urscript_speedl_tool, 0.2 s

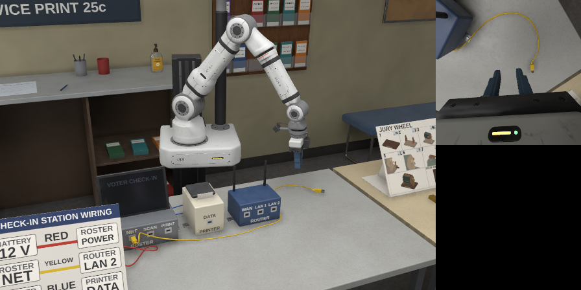R 326 756 1565, 9 100 0, 38 -4 92, 30. Base. Camera 920, 0 40 92, 100 -1 0

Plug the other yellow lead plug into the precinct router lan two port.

speedl(in_tool([-0.061, 0.202, 0.137, -0.30, -0.16, 0.75]), a=5)
rq_move(187)
set_base([0.000, 0.000, 0.00])
